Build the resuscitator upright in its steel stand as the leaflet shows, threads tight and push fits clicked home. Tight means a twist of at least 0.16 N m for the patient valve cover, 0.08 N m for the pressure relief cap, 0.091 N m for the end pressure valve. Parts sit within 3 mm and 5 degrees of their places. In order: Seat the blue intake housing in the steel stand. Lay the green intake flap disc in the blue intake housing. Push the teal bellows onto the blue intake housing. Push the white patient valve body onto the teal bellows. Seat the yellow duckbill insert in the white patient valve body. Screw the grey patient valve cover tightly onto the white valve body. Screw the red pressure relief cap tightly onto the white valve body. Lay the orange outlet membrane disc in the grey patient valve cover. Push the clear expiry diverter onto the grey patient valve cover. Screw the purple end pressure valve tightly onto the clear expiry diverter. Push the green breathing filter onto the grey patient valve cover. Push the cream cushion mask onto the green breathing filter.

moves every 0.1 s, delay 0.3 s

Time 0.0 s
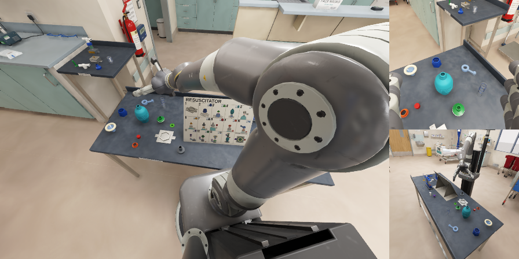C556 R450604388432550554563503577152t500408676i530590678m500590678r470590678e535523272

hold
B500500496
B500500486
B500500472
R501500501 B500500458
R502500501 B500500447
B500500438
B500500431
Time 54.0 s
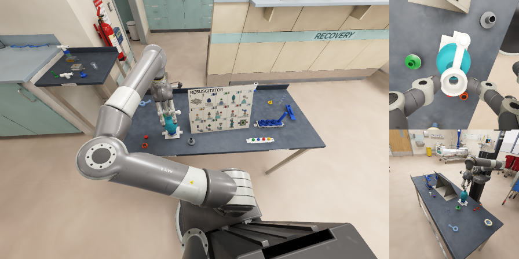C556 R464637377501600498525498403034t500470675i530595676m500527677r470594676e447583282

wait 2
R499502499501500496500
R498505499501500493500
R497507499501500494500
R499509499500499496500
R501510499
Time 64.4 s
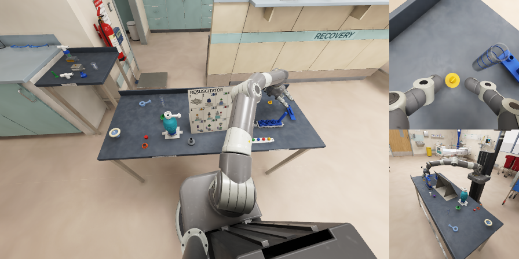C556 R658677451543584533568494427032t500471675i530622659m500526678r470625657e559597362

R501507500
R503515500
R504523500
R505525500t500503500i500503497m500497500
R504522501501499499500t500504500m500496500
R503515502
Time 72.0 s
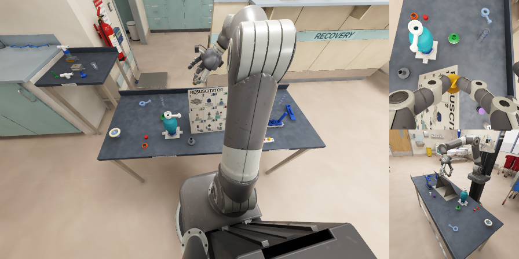C556 R502613407446584496483494598008t500483675i530595676m500514678r470594676e532533313

R463514464499483500500
R463518464500484500500
R465522466500485500500
R467526472500487500500
R470529480499490500500
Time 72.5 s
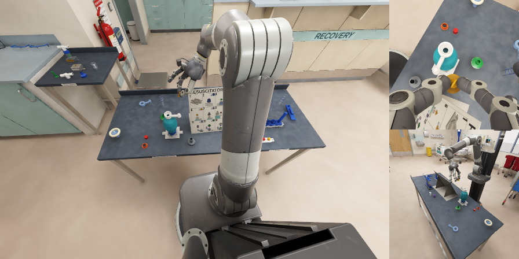C556 R483618390450584479454495589008t500483675i530595676m500514678r470594676e529532311

R478526491499494500500
R486520501
R495511503
hold
hold
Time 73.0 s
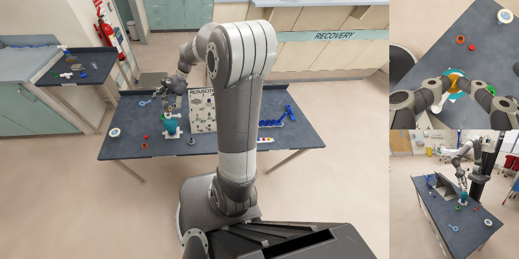C556 R466634376456584468435496576008t500483675i530595676m500514678r470594676e523534314

hold
hold
hold
hold
R501500500
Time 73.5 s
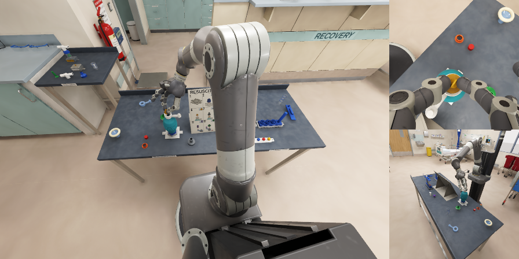C556 R465635377456584468436495576008t500483675i530595676m500514678r470594676e522534314

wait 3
R500504500501500501500
R500508501
R501509500501500501500
R500508500
R500504500
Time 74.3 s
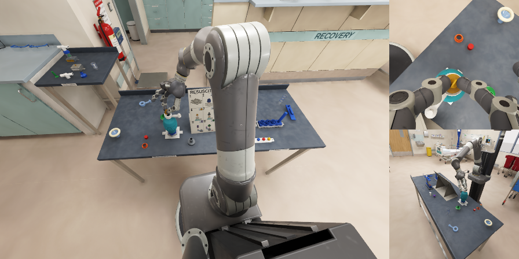C556 R465637377455584469436494576008t500483675i530595676m500514678r470594676e523534314

hold
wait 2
Rt500503499m500494498
Rt500501500m500499500
Rt500498500m500501500
Rt500497500m500503500
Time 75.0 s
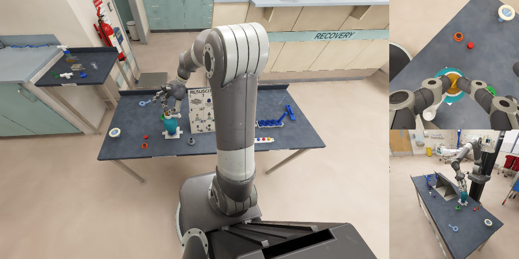C556 R465639377454583469436493576008t500483675i530595676m500514678r470594676e523535315

Rt500496499m500504499
Rt500494500i500509496m500507500r500509496
Rt500496500i500516492m500506500r500519490
Ri500517490r500523486
Rt500499500i500516489r500518487
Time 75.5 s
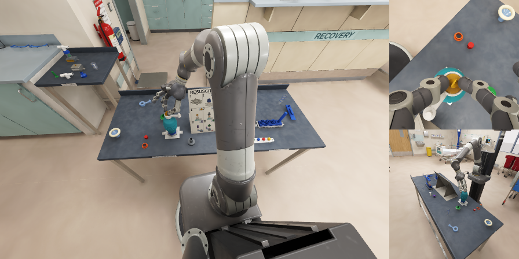C556 R465639377454584469436493576015t500479675i530595676m500518678r470595676e523535315

Ri500514490r500511491
R500497500r500507494
R500490500i500506495
R502485497r500503498
R506485493i500502498
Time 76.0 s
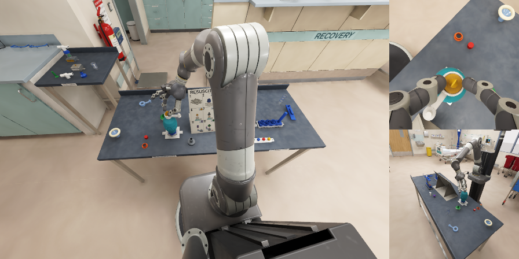C556 R465639377454583469436493576023t500476676i530621660m500523678r470621660e523535315

R509492490
R509501490
R506508493
R503511497
R501511499
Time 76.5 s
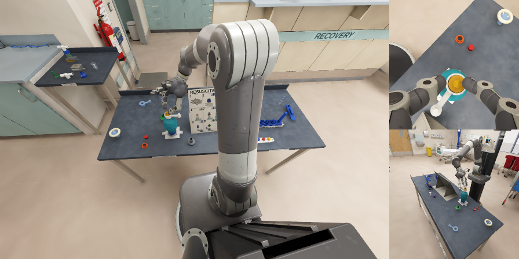C556 R468634374454584470436493576024t500476676i530624657m500523678r470625657e525532310

R500513500
R499509500
hold
R500498500
R500492500
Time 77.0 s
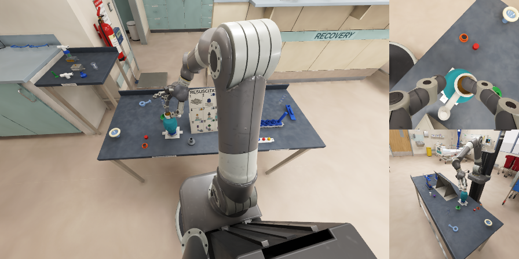C556 R469639373454583469436493576023t500476676i530624657m500522678r470625657e525533312

R498488502
R495485505
R492486507
R492489507
R494493505
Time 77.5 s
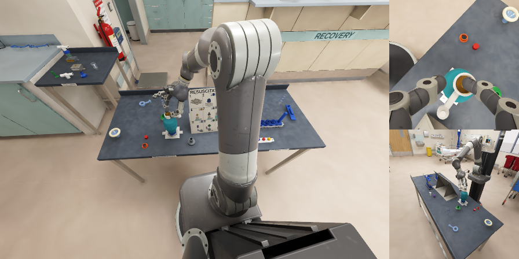C556 R469637373454584469436493576023t500476676i530624657m500522678r470625657e525532311

hold
hold
hold
R505496494t500491500m500508500
R512491486500499500500
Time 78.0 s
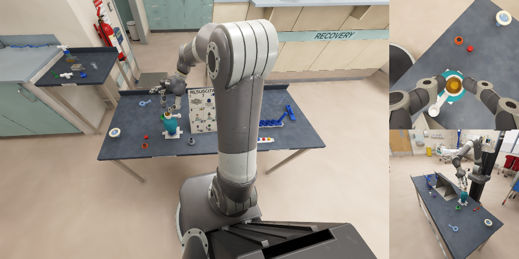C556 R466632376455584469436493576023t500476676i530624657m500522678r470625657e524533311

R522488476502495498500t500493500
R530490470504490496500
R536497468506483493500
R539505468509477491500
R538516471512472491500
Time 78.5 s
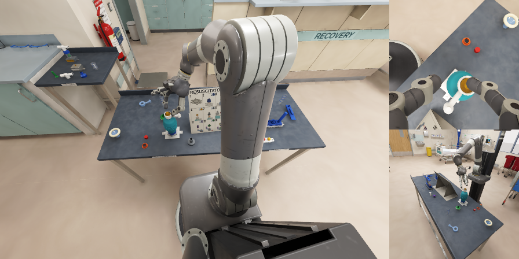C556 R473628368457585469432492573039t500468676i530624657m500530678r470625657e526530305

R536526474514470491500
R530536481515469493500
R524544488516469494500
R516549496515471496500
R509551503514473498500
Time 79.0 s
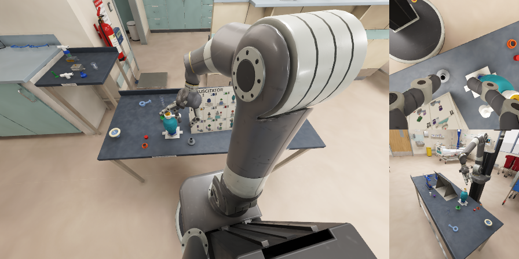C556 R494636353484596476406492532040t500467676i530624657m500530678r470625657e531524288

R503549509512478500500
R498544512510484501500
R497533511506492501500
R497523509
R498512505
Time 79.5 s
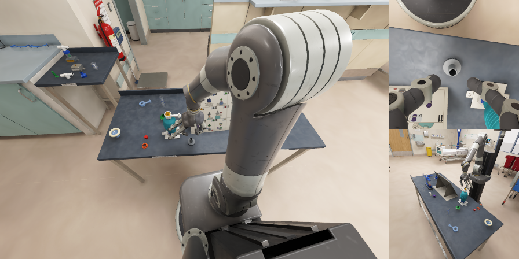C556 R500665355495600497402494479040t500467676i530624657m500530678r470625657e529526293

R499504502501500500500
hold
hold
R500507500
R499515500
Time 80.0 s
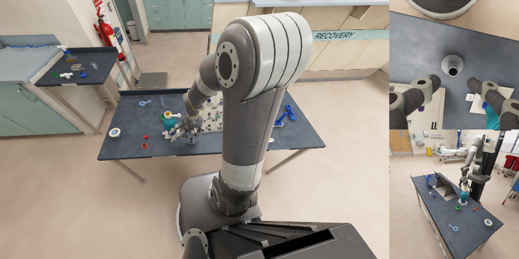C556 R499672357494600499403494477040t500467676i530624657m500530678r470625657e527527299

R499523500
R499526500t500504500m500496500e490510521
R499522500t500512500m500488500e491509518
R499516500m500488500e495506512
R501508500t500501500m500498499e498503506
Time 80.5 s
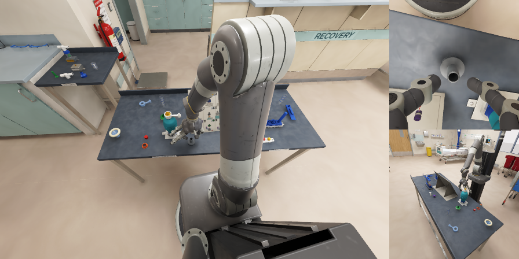C556 R498681357494600499403494477038t500468676i530624657m500530678r470625657e524531306

Rt500507498i500497502m500489496r500498501
Rt500516494i500493506m500475489r500495504
Rt500526489i500492506m500463482r500493506
Rt500525489i500492506m500465482r500492506
Rt500525489i500492506r500492506
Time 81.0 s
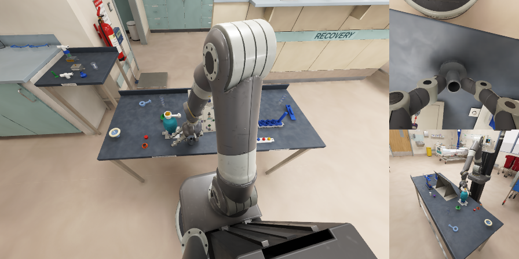C556 R498685357494600499403494477016t500478675i530621659m500517676r470622659e522532310

R500499500i500492505r500492506
R500492499i500492505r500492505
R501482497i500492505r500492505
R503472490500498500500i500492505r500492505
R504464485500496500500i500492504r500492505
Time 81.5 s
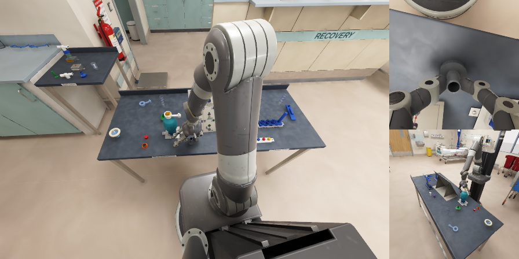C556 R498685357494600499403494477015t500479675i530610668m500517676r470612667e522532310

R501457485500493500500i500492504r500492504
R496453490499488500500i500493504
R491453497499484499500
R488456502499483499500r500497501
R485460506499482499500
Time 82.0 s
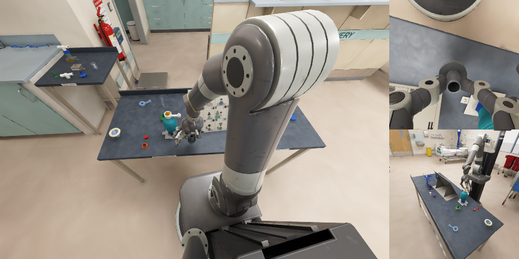C556 R498663351494600499406494466015t500479675i530597675m500517676r470598675e530524288

R483463509499482499500
R480466512500482499500
R479468514500482499500
R477470516500482499500
R474472518500482499500
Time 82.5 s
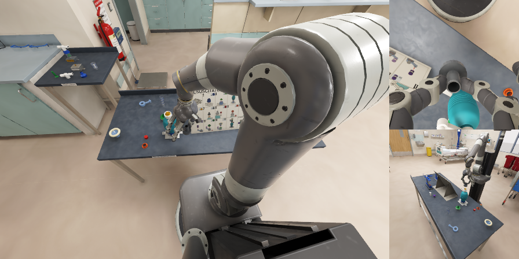C556 R491643354496600497420495440015t500479675i530595677m500517676r470595676e532523280

R470475522500483500500
R467479526500484500500
R467487529500486500500
R469495529500490500500
R477502523500495500500
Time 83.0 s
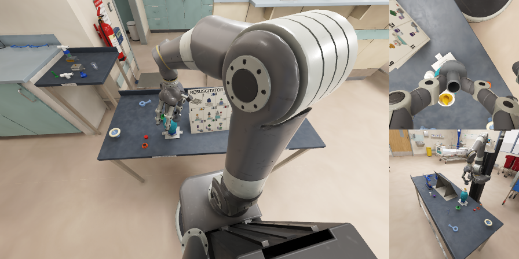C556 R475626365499600496448496415015t500479675i530595677m500517676r470595676e526525289

R485506516501498500500
R493505508
hold
hold
hold
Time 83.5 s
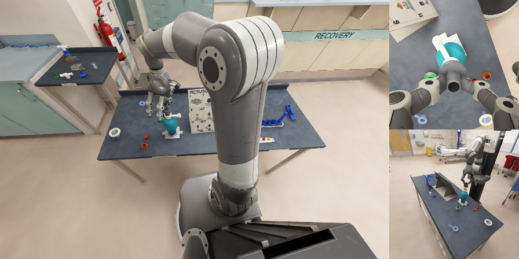C556 R464627376500600496457496410015t500479675i530595677m500517676r470595676e520529302

R500504500
R500508501499500501500
R500509501
R501509500500500500500
R500509499
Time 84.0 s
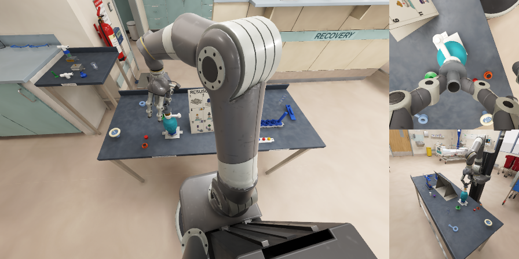C556 R464628376499600496457496410015t500479675i530595677m500517676r470595676e520530303

R500510500
R500510500
R500509500
R500506499
hold
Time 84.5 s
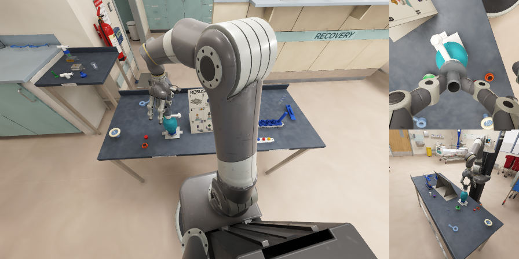C556 R464634376499600496457496410015t500479675i530595677m500517676r470595676e519530304

R500500500
hold
R500500500500502500500
R501500500500513500500
R500500500500526500500
R500500501500538500500
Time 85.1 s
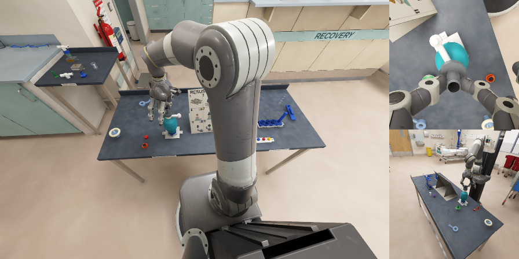C556 R464635376499600496456496410015t500479675i530595677m500517676r470595676e519530304

R501500501500546500500
R501500500499549500500
R501500500499549500500
R500500500500548500500
R501500499500548500500
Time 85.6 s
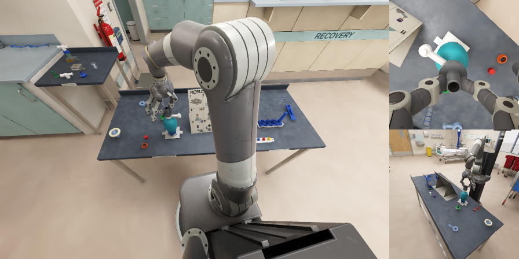C556 R464635377497600497411496454015t500479675i530595677m500517676r470595676e518530302

R501500499500548500500
R500500500500548500500
R500500500500548500500
R501500500500547500500
R501500499500546501500
